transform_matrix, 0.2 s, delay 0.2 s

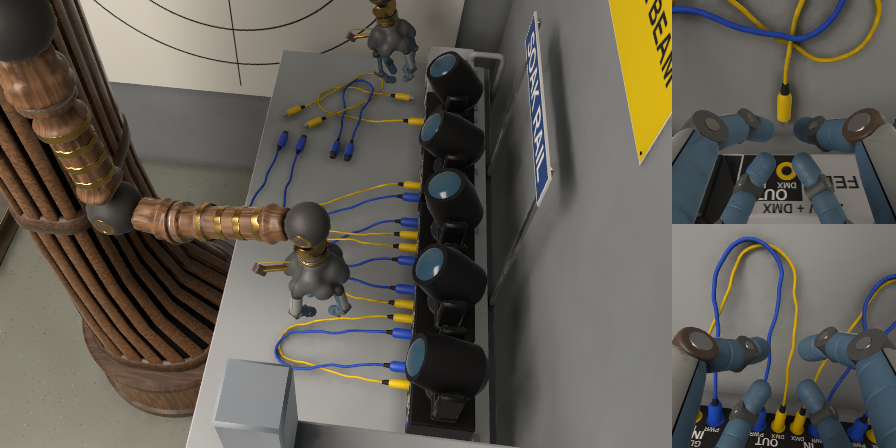R 544 -306 159, 8 1 -100, 57 82 6, 43, tips 0 -31 179, 32 0 179, 1 31 179, -31 0 179. L 666 475 102, 26 0 -97, -68 71 -18, 31, tips 0 26 179, 25 0 178, 0 -25 179, -25 0 179. Base. Camera 632 -955 1391, -5 57 -82, 99 12 2
right matrix: -0.816 0.572 0.085 0.544 0.575 0.818 0.014 -0.306 -0.061 0.060 -0.996 0.159; gripper: 0.043; thumb: 0.000 -0.031 0.179; index: 0.032 0.000 0.179; middle: 0.001 0.031 0.179; ring: -0.031 0.000 0.179
left matrix: -0.683 -0.683 0.259 0.666 -0.708 0.707 -0.002 0.475 -0.182 -0.185 -0.966 0.102; gripper: 0.031; thumb: 0.000 0.026 0.179; index: 0.025 0.000 0.178; middle: 0.000 -0.025 0.179; ring: -0.025 0.000 0.179
base: 0.000 0.000 0.000

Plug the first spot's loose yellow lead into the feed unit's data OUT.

right matrix: -0.816 0.572 0.085 0.545 0.575 0.818 0.015 -0.306 -0.061 0.061 -0.996 0.159; thumb: 0.000 -0.031 0.178; index: 0.032 0.000 0.178; middle: 0.000 0.031 0.179
left matrix: -0.694 -0.684 0.224 0.666 -0.702 0.712 -0.003 0.475 -0.158 -0.159 -0.975 0.095; gripper: 0.036; thumb: 0.000 0.029 0.179; index: 0.028 0.000 0.178; middle: 0.000 -0.029 0.179; ring: -0.029 0.000 0.179
